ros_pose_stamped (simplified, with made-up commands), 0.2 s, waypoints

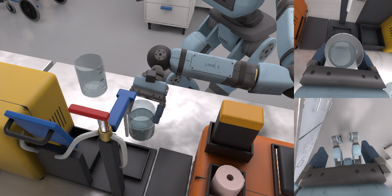R 511 -31 1134, 0 0 -100, 0 -100 0, 94. L 728 445 1005, 63 53 -57, 64 -77 0, 78. Camera 913 823 1520, -32 -61 -73, -88 47 0
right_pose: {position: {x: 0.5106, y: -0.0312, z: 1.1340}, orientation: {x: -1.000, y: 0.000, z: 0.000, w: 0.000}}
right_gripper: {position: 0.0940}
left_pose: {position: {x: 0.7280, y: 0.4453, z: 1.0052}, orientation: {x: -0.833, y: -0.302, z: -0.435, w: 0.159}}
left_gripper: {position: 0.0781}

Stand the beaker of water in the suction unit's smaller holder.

right_pose: {position: {x: 0.5103, y: -0.0313, z: 1.1342}, orientation: {x: -1.000, y: 0.000, z: 0.000, w: 0.000}}
left_pose: {position: {x: 0.7635, y: 0.4782, z: 1.0047}, orientation: {x: -0.833, y: -0.302, z: -0.436, w: 0.159}}
left_gripper: {position: 0.0700}
